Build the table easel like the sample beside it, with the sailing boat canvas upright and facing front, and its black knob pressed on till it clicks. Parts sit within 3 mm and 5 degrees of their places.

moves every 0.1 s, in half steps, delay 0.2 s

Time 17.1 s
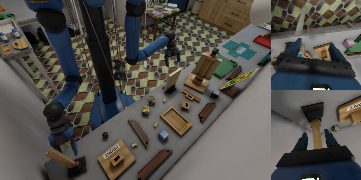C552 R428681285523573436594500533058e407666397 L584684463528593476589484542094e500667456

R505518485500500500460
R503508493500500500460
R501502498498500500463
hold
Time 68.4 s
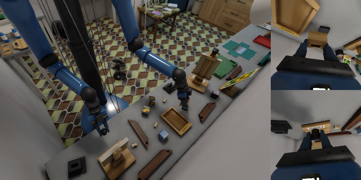C552 R465681316530575441582510556032e385627398 L586680366542589481541500591053e502621430

R526412463480496503500 L432444444499508504500
R524412464480496503500 L431444442499508502500
R525414465480496503500 L431444440500508502500
R518434471482496502500 L431446440502508501500
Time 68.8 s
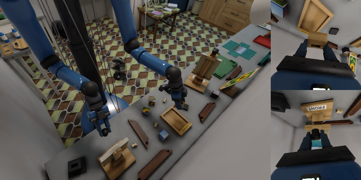C552 R470664309531567433580520556032e388627396 L573669355539590479546501589053e499621429

R514456480484496502500 L433446440501510504500
R506478490490498500500 L433446440501510504500
R501494498 L433446440500508502500
L433448440500508502500
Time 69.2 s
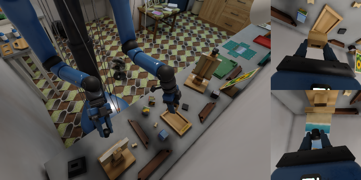C552 R475648302532558425578529555032e392627393 L556656340536590476553501585053e496619420

L433448440500508502500
L433446440502508501500
L435448439503508503500
L434448437501508504500
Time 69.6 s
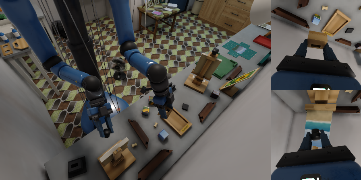C552 R475648302532557424578529555032e392627393 L541644326533591475558501581053e494614410

L434448437500510502500
L434448437500510502500
L435450439502508501500
L435450439502508501500
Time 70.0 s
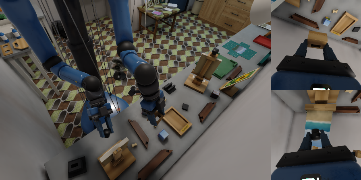C552 R475648302532557424578529555032e392627393 L526632312530592474563501577053e491607398

L437454441500508502500
L440458444500508500500
L442460446500508500500
L443462448500508502500
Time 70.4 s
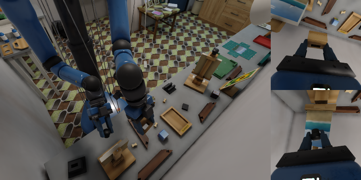C552 R475648302532557424578529555032e392627393 L512622298527593474568501573053e486596386

L443466448502508501500
L440472446502510501500
L441482448500510502500
L455500463500510500500
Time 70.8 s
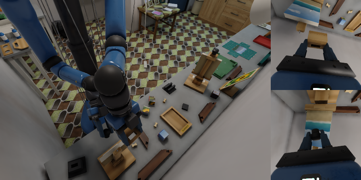C552 R475648302532557424578529555032e392627393 L499614286525593474572500569053e480584376

L473514480502508500500
L488514493
L498502499
hold
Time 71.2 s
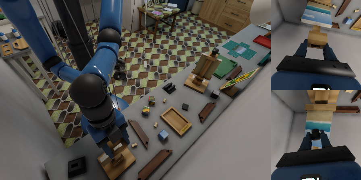C552 R475648302532557424578529555032e392627393 L490615279524594474577499564053e477577373

hold
hold
hold
R498498500
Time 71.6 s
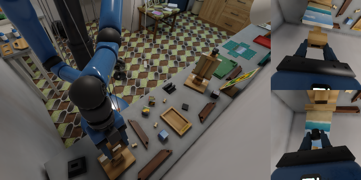C552 R475648302532557424578529555032e392627393 L491615279523594473577499564053e477577373

hold
hold
hold
L499514502
L497528503498502500500
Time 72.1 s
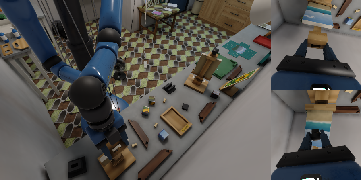C552 R475648302532557424578529555032e392627393 L491615279523594473577499564053e477577373

L497532503498502499500
L499532502
L499534502
L497532503
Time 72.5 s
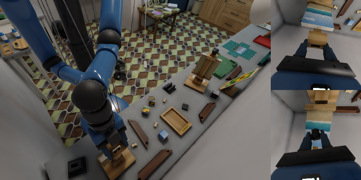C552 R475648302532557424578529555032e392627393 L490621279524593472577499564053e477581375

L495536505
L496542507
L497532505
L497518503
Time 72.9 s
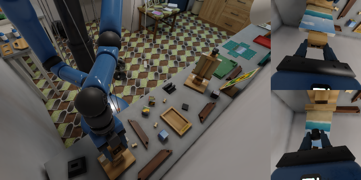C552 R475648302532557424578529555032e392627393 L489629280524593472577499564053e477584376

L499508502
hold
hold
hold
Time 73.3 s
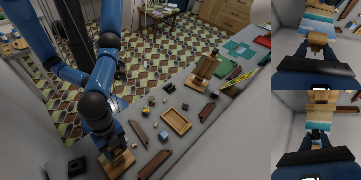C552 R475648302532557424578529555032e392627393 L489633281524593472577499564053e476584377

L500504500500500500523
hold
hold
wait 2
L500498500
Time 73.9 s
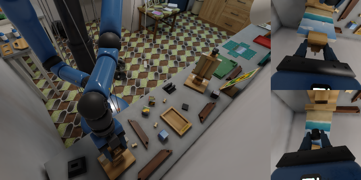C552 R475648302532557424578529555032e392627393 L489634281524593472577499564067e476585377

hold
hold
hold
hold
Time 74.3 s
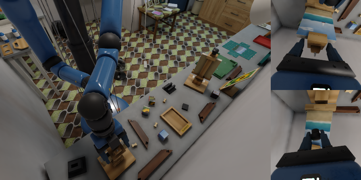C552 R475648302532557424578529555032e392627393 L489634281524593472577499564076e476585377

L499490502
L494476508
L491462512500502500500
L489450515499508502500
R501488496504498499500 L500448518495518503500
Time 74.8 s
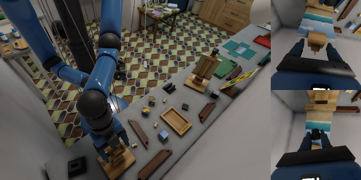C552 R475648302532557424578529555032e392627393 L488630282524593472577499563076e476586378

R507466488510494500500 L520454522491528506500
R512442483516492500500 L539462520490534509500
R513422478523492501500 L557474517488534509500
R515412474527490502500 L566488511487534507500
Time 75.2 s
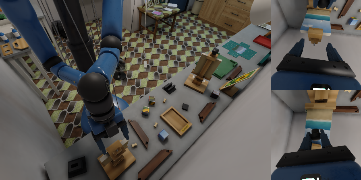C552 R476643300534561429576526559032e396627389 L490619286515592464587505550076e481593383

R518410469530490503500 L569502505489534507500
R524418462530490503500 L569516494489534507500
R534432451530490505500 L567526487487534505500
R540448443528490506500 L568534484486534503500
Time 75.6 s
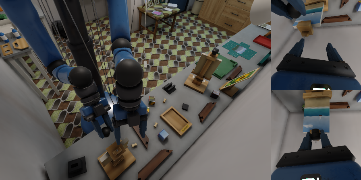C552 R479624294538575445571514569032e411621372 L504618288499589454596514524076e492597388

R546466440524492505500 L570536484488534503500
R540486450519494504500 L561530490490530502500
R528506469517496502500 L542516496490524500500
R513514487511498502500 L523506501491514498500
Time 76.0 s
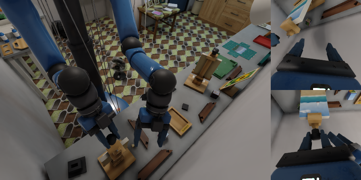C552 R489615282538585464566502575032e424607352 L519625285483584448598518497076e503594388

R501506498504498499500 L505500503498506499500
hold
hold
L500500500
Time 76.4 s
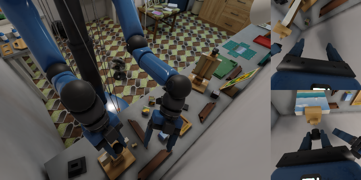C552 R491616279538588471564497577032e425604350 L524627284478582447598517487076e506593388

R502504500
R501508498
R500508500
R496508501498502500500
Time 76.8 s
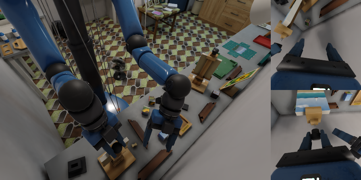C552 R491617279538588471564497577032e425604350 L524627284479582447598517487076e506593388

R496508501
R499508502500500500500
R500508502
R500510502
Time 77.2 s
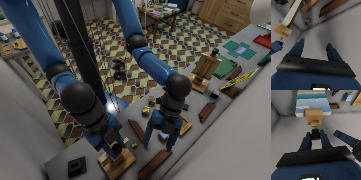C552 R491619279537588470565498576032e424605351 L524627284479582447598517487076e506593388

R499510502
R499510502
R498508500
hold
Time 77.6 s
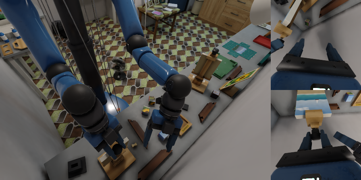C552 R491621279537588471565498576032e424606351 L524627284479582447598517487076e506593388

hold
hold
R500500502
R500506502
R499508502
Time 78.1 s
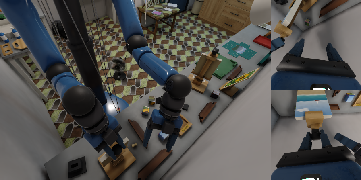C552 R491622279537588471565498576032e423606352 L524627284479582447598517487076e506593388

R499510502
R499516502
R499520502
R497526503
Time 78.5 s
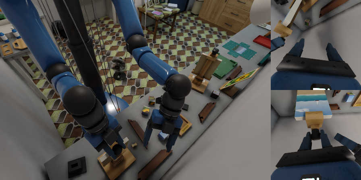C552 R491623279538587470565498576032e423607352 L524626285479582447598517487076e506593388

R496530501
R496534501
R497538503
R497542503
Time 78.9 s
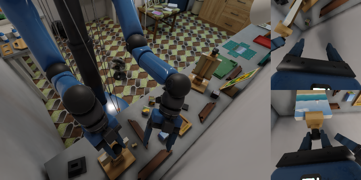C552 R491623279539587469565498576032e422608353 L524626285479582447598517487076e506593388

R501504496502500500500
R501504496505500503500
R503504493
hold
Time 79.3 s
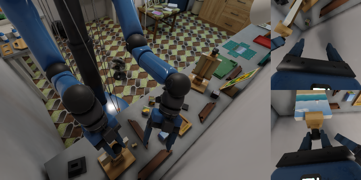C552 R490623280539587469565498576032e423607352 L524627285479582447598517487076e506593388

hold
hold
hold
hold
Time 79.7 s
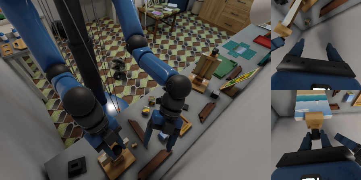C552 R491623279538587470565498576032e423607352 L524627284479582447598517487076e506593388

R497504503503500503500
R496504507
R494502510503498503500
R492502510
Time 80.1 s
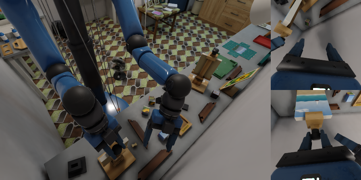C552 R490623279538588470565498576032e423607352 L524627284479582447598517487076e506593388

hold
R497504503
R500504500
R501504498
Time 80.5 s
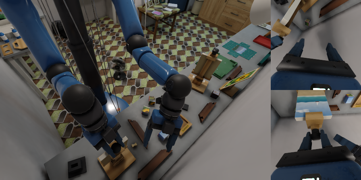C552 R490623280538588470564498576032e423608353 L524627284479582447598517487076e506593388

R501504498
hold
hold
R500500500500500500500
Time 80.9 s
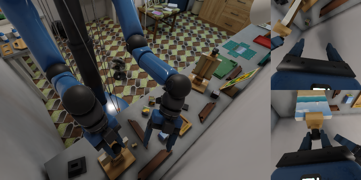C552 R490623280537588471564498577032e423607352 L524627284479582447598517487076e506593388

hold
L500500500
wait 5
R500500500500500500524 L501498504
L505494523498500499500
L510488543493500496500
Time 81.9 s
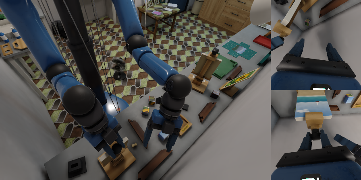C552 R490623280537588471564498577032e423607352 L524627285479582447598517487076e506593388

L511486549493500496500
L510486545495500495500
L506492525
R498496500 L500498508
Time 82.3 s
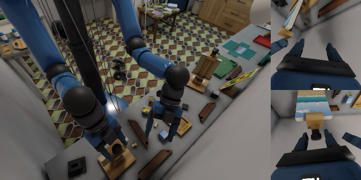C552 R490623280537588471564498577056e423607352 L526624294482580443598513487076e505602396

R493488504
R487476507500500500506
R481460515
R472444521498500500529
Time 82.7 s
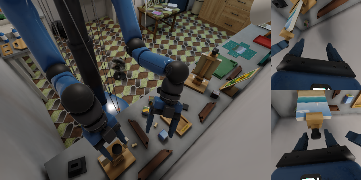C552 R489620281537588471564498577056e423607352 L527624295482580443598513487076e505602397

R459434526494500501500
R451432528490500500500
R454444523492500500500
R464464514494500501500
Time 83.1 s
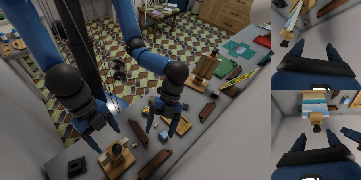C552 R481606286537587467564502577085e421608353 L527624295482580443598513487076e505602397

R481482506496500501500 L500500498
hold
hold
hold
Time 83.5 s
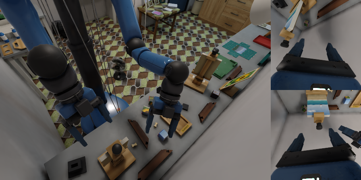C552 R476601288537586464564504577085e420609353 L526624295482580443598513487076e505602397

hold
hold
hold
R500498502
hold
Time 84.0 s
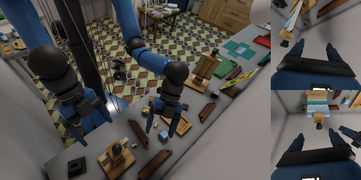C552 R476602288537586464564504577085e420609353 L526624295482580443598513487076e505602397

hold
hold
hold
hold
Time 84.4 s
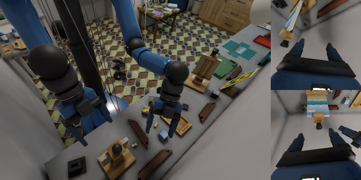C552 R476601288537586464564504577085e420609353 L526624295482580443598513487076e505602397

hold
hold
hold
hold
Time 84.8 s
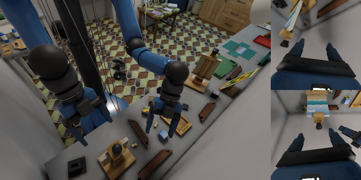C552 R476601288537586464564504577085e420609353 L526624295482580443598513487076e505602397

done
